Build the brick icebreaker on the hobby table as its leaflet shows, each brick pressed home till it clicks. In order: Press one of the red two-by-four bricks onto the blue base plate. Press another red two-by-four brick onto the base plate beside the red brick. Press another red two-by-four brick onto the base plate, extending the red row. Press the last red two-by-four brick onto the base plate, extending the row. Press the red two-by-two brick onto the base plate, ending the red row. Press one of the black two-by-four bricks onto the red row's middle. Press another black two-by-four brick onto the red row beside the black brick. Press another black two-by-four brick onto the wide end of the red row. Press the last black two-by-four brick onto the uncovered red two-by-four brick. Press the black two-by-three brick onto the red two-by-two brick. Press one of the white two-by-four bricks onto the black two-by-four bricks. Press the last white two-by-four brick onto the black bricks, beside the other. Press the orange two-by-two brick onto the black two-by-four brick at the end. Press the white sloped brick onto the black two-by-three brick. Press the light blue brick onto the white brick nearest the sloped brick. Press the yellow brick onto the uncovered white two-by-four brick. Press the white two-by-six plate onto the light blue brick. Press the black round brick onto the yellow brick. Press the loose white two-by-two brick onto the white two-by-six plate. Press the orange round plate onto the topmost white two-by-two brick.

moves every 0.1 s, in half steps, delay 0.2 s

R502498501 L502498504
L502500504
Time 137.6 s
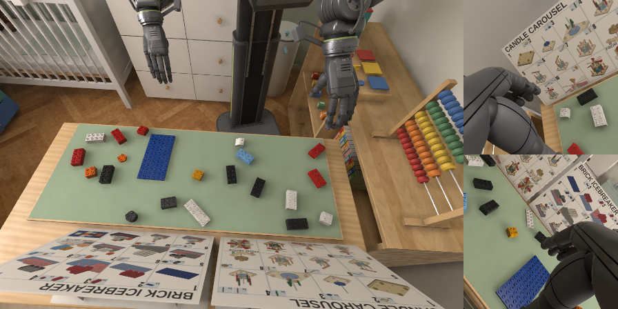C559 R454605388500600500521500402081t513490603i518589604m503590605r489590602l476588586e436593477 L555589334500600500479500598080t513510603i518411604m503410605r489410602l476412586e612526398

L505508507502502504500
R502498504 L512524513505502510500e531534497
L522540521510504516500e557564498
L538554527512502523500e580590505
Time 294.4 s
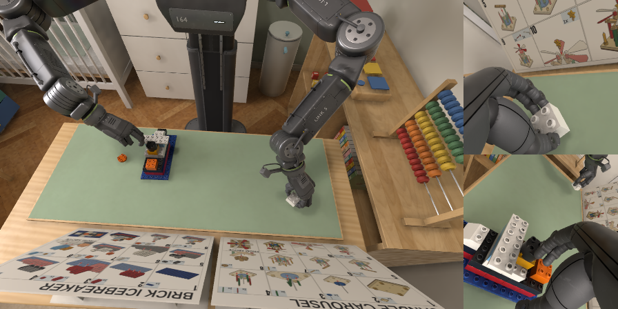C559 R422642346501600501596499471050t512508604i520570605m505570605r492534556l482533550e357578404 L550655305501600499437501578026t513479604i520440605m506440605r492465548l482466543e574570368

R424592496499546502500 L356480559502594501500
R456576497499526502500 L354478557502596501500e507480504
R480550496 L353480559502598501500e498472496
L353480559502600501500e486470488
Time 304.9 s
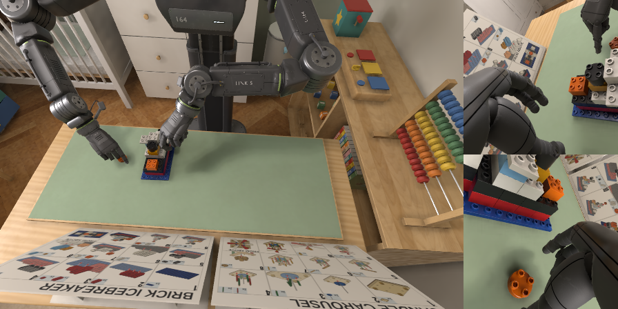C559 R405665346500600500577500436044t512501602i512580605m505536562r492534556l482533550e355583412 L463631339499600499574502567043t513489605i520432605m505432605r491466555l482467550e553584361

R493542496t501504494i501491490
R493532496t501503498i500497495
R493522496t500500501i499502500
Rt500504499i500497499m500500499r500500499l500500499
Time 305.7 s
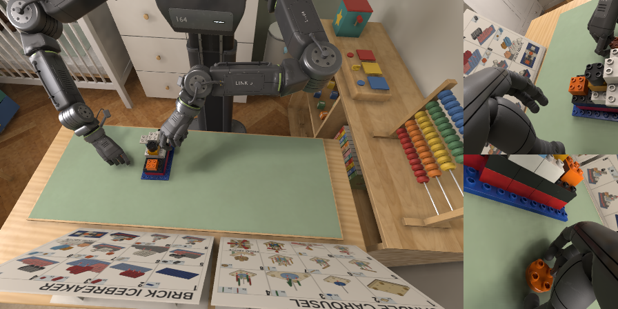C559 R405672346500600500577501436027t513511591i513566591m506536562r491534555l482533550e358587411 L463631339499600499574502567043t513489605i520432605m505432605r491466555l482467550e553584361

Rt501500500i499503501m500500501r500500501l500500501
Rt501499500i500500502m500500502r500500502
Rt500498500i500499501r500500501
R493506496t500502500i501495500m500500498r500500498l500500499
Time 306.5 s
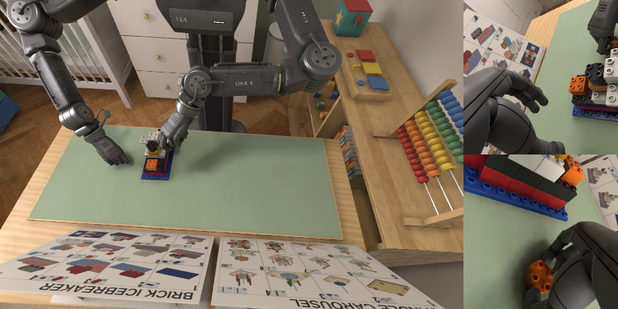C559 R405673346500600500577500436017t513517590i515558591m506536560r492534554l482533549e358587411 L463631339499600499574502567043t513489605i520432605m505432605r491466555l482467550e553584361

Ri501494499m500500497r500500498
Rt500505499r500500498l500500498
Rm500500497r500500498l500500498
hold
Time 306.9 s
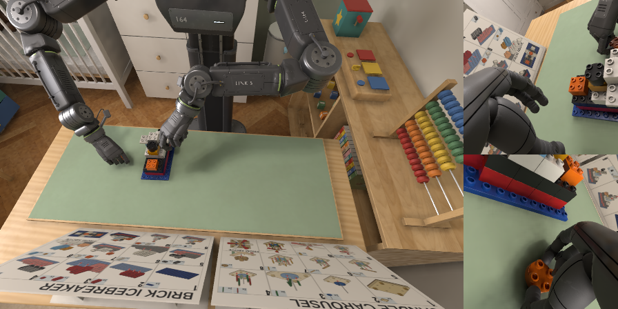C559 R405672346500600500577500436016t514518591i515558591m506537556r492533551l483533546e357587411 L463631339499600499574502567043t513489605i520432605m505432605r491466555l482467550e553584361

Rm500500498r500501498l500501498
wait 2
R494502495m500501499r500501499l500501499
R495494496
R497470497
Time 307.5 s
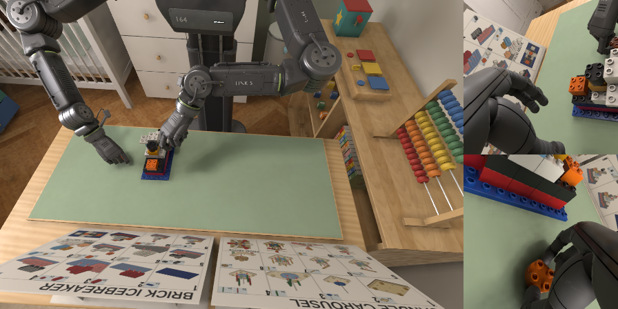C559 R405672346500600500577500436016t514518591i515558591m506537554r492534548l482534544e357587411 L463631339499600499574502567043t513489605i520432605m505432605r491466555l482467550e553584361

R506446500500498500500
R529418506502484501500i501493497r499501499
R555400510503466503500e488456498
R578392514505448507500e497458479
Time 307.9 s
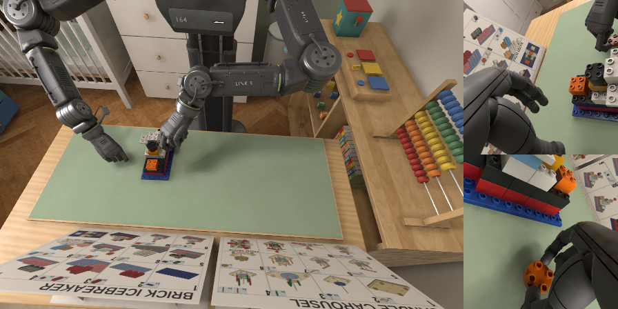C559 R405667346499600500577501437016t514519591i515558592m506537553r492535548l482535543e356584412 L463631339499600499574502567043t513489605i520432605m505432605r491466555l482467550e553584361

R591394517506436508500
R599398519506430508500
R601406520506432508500
R598442520505442507500
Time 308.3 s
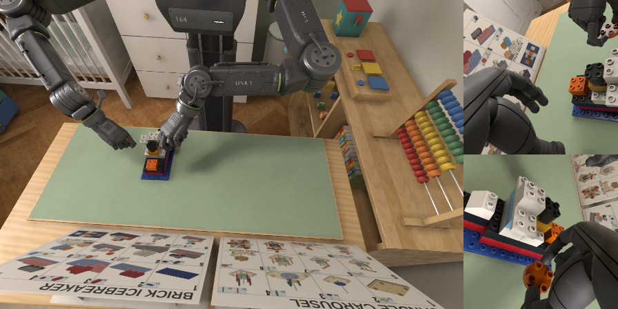C559 R418649348496600501591504458016t514518591i515558592m506538553r491536547l482535543e355578409 L463631339499600499574502567043t513489605i520432605m505432605r491466555l482467550e553584361

R587484518503458505500
R558524509500476503500
R527542502
R506538500501496498500
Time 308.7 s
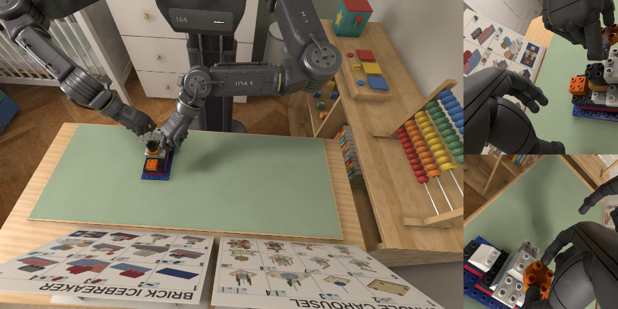C559 R435637352490600501599510493016t514518591i515558592m506538553r491536547l482535543e361578398 L463631339499600499574502567043t513489605i520432605m505432605r491466555l482467550e553584361

hold
hold
R497504497500500500500
hold
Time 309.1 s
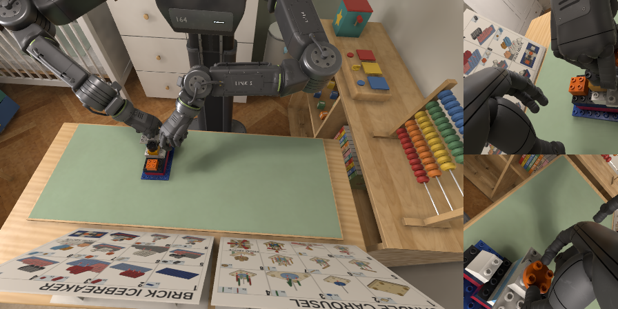C559 R439642353490600501599510498016t514518591i515558592m506538553r491536547l482535543e363581396 L463631339499600499574502567043t513489605i520432605m505432605r491466555l482467550e553584361

hold
R500506494502500504500
R501510493502502510500
R501512493
R500512497
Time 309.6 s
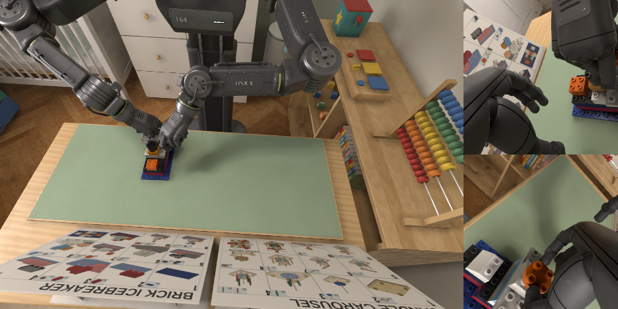C559 R439642353488599501599512498016t514518591i515558591m506538553r491536547l482535543e364581395 L463631339499600499574502567043t513489605i520432605m505432605r491466555l482467550e553584361

R497510497502500501500
hold
R495506496
R497506495
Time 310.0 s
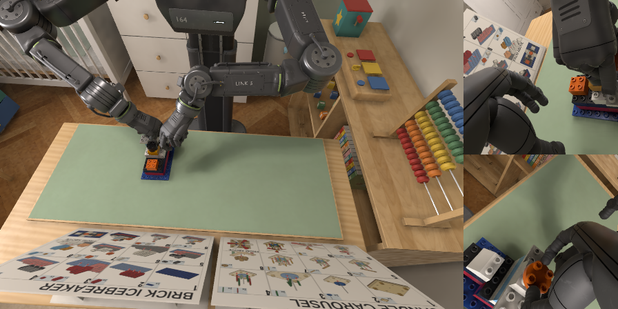C559 R439644353486599502599514497016t514518591i515558591m506538553r491536547l482535543e365581394 L463631339499600499574502567043t513489605i520432605m505432605r491466555l482467550e553584361

hold
R500504494
R498506496
hold
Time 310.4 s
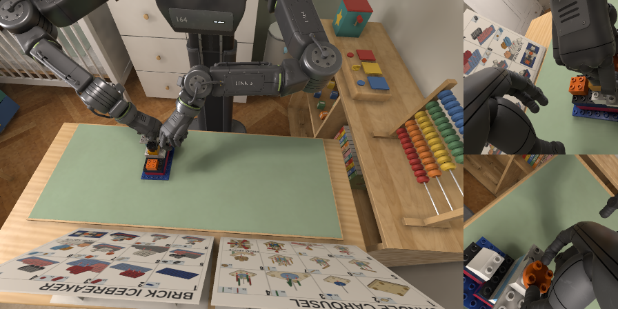C559 R439644353486599502599514497016t515518591i515557591m506538553r491536547l482535543e365581394 L463631339499600499574502567043t513489605i520432605m505432605r491466555l482467550e553584361

R497506497
R497508497
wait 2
Rt499503499i500497499
R496506499t500500501i500499500
Rt500499500i500501500
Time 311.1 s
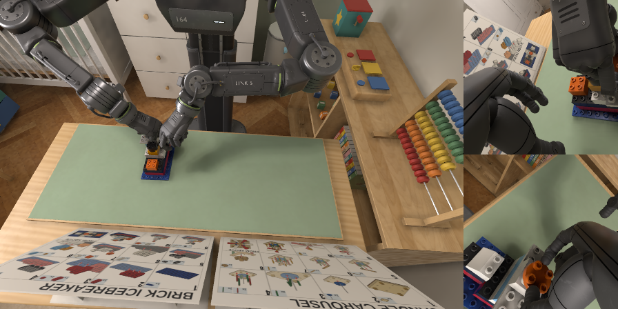C559 R439644353486599502599514497017t515518591i515557591m506538553r491536547l482535543e365581394 L463631339499600499574502567043t513489605i520432605m505432605r491466555l482467550e553584361

R497502497t500498500i500502500
R497494497t500497500i500503500
R494484498500500497500t500496500i500503500e497484497
R483484499497500485500t499496499i499506500m500499503r500500502l500500502
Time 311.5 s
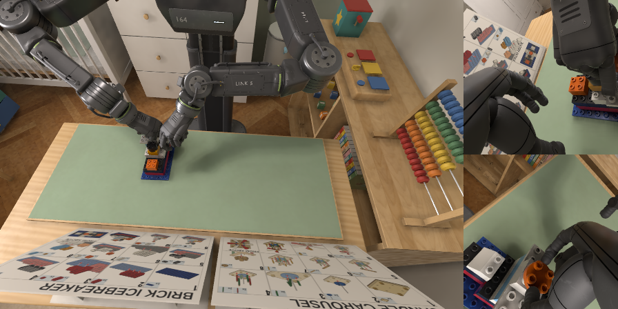C559 R439644353486599502599515497019t514517591i515560591m506538553r491536547l482535543e365581394 L463631339499600499574502567043t513489605i520432605m505432605r491466555l482467550e553584361

R470488498496500471500m500499506r500499503l500499503
R462496499496500473500m500499507r500498506l500499505
R461504496m500500505
R473518495m500500504r500500503
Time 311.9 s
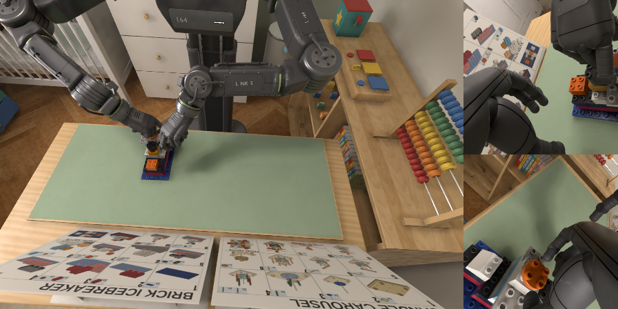C559 R436641353498600500600502497025t513513590i514565591m506536558r491535550l482534546e360580399 L463631339499600499574502567043t513489605i520432605m505432605r491466555l482467550e553584361

R485528496r500500502l500500501
R495530496r500500502l500500501
R495524496
R495526496i499501501
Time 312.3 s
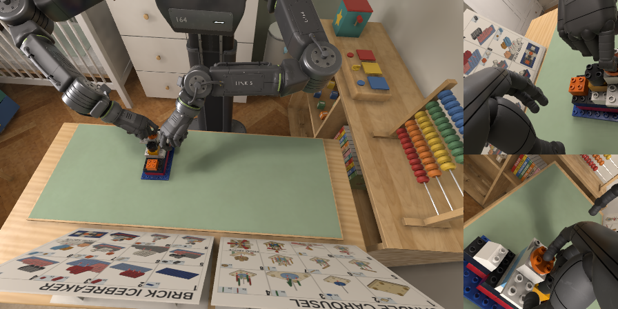C559 R433643353500600500600500497025t513513590i514565591m506536562r491534554l481534548e359580401 L463631339499600499574502567043t513489605i520432605m505432605r491466555l482467550e553584361

R494528498i499501502l501500501
R494526498i499502503
hold
Ri499503505l500499501
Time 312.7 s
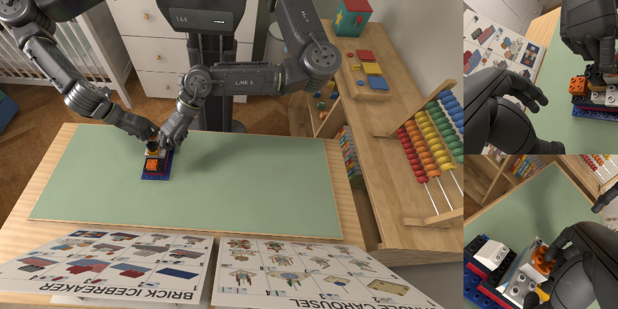C559 R433644353501600499600499497025t513513590i514564588m506536562r491534555l482533549e360581401 L463631340499600499574502567043t513489605i520432605m505432605r491466555l482467550e553584361

hold
Ri499504506
R494520498i498504506 L501502496
R494510498503500503500i498505506 L525498498
R496496499502500501500i498506506 L557494501501500498500
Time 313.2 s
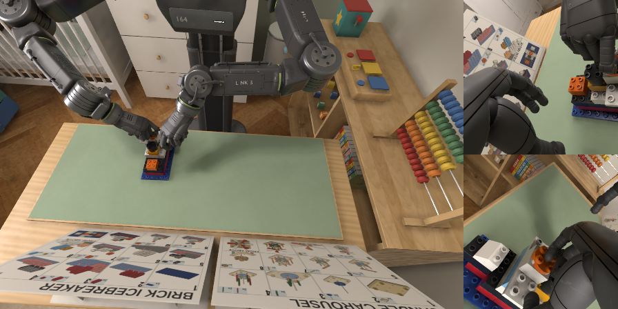C559 R433644353502600499600498497025t513513590i514564589m506536562r491534555l482533550e360582402 L463631340499600499574502567043t513489605i520432605m505432605r491466555l482467550e553584361

R497488497i498506506 L594498504
R496478499499500502500 L613504506503500497500
R488464505 L606510508
R467454517i500499498 L581510506
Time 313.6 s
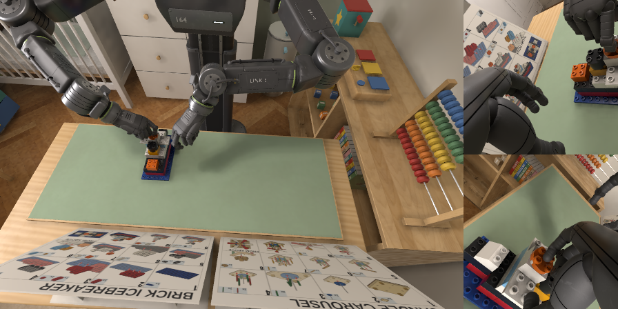C559 R433642353502600499600498497027t513513590i512569596m506536562r491534555l482533550e359581402 L477630340499600499574501567043t513489605i520432605m505432605r491466555l482467550e566582366

R432458534502500501500i501497496 L544508503
R398468550i501497496 L516506500
R381480559503500503500i501498498 L501504498
R381488559
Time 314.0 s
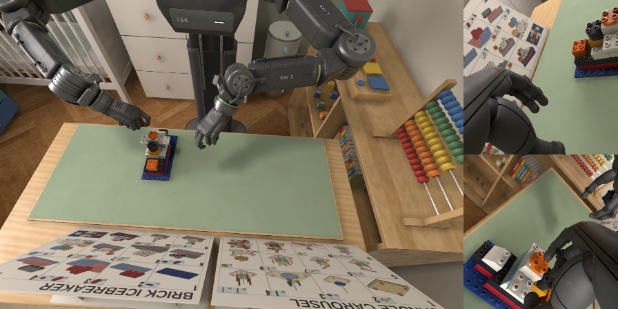C559 R426635357501600499600499497027t513513590i513567593m506536562r491534555l482533550e356577408 L488631341500600500574500567043t513489605i520432605m505432605r491466555l482467550e575581371

R405492550503498503500
R429496534
R459500518
hold
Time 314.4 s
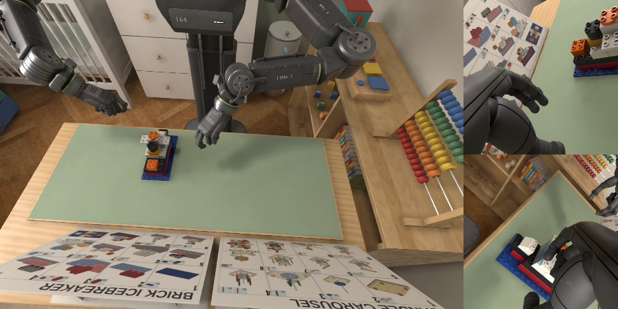C559 R407631368500600499600500497026t513512590i514566592m506536562r491534555l482533550e349568427 L488631342500600500574500567043t513489605i520432605m505432605r491466555l482467550e576581372

hold
hold
R496504499
hold
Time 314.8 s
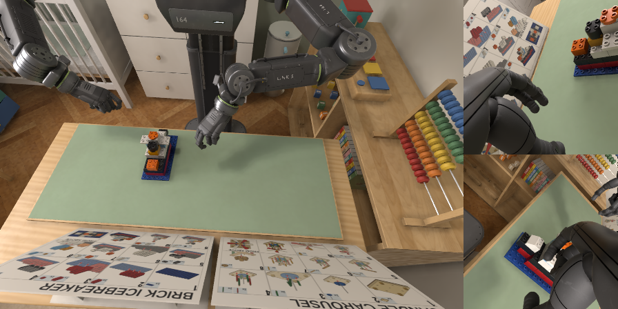C559 R404631369500600500600500498026t513512590i514566592m506536562r491534555l482533550e349568428 L488631341500600500574500567043t513489605i520432605m505432605r491466555l482467550e575581372

hold
hold
hold
hold
hold
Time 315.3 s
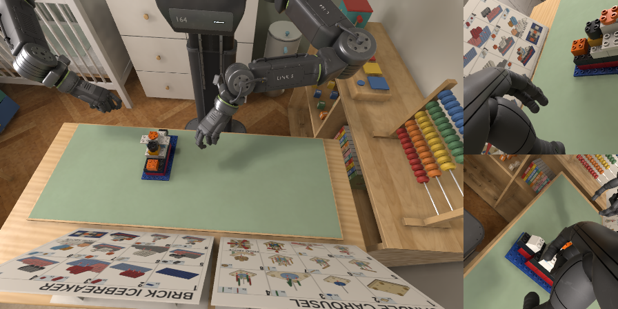C559 R404631369500600500600500498026t513512590i514566592m506536562r491534555l482533550e349568428 L488631342500600500574500567043t513489605i520432605m505432605r491466555l482467550e575581372

hold
hold
hold
hold
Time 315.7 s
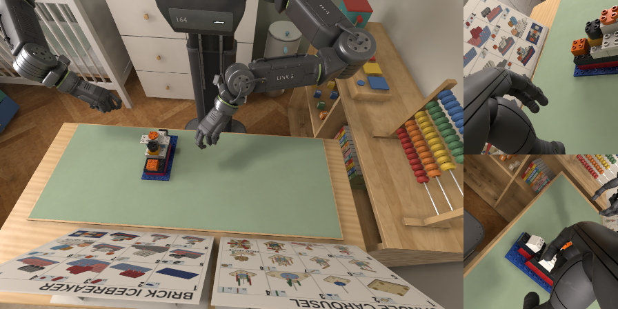C559 R404631369500600500600500498026t513512590i514566592m506536562r491534555l482533550e349568428 L488631342500600500574500567043t513489605i520432605m505432605r491466555l482467550e575581372

hold
hold
hold
hold
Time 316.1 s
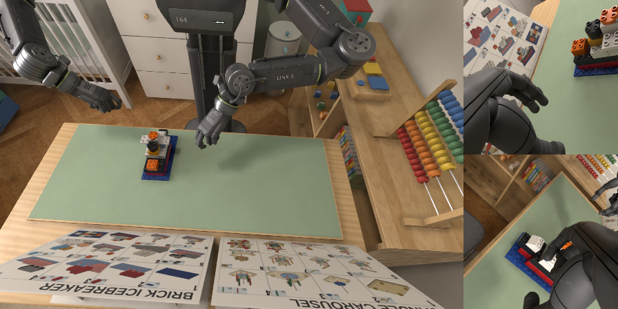C559 R404631369500600500600500498026t513512590i514566592m506536562r491534555l482533550e349568428 L488631342500600500574500567043t513489605i520432605m505432605r491466555l482467550e575581372

done
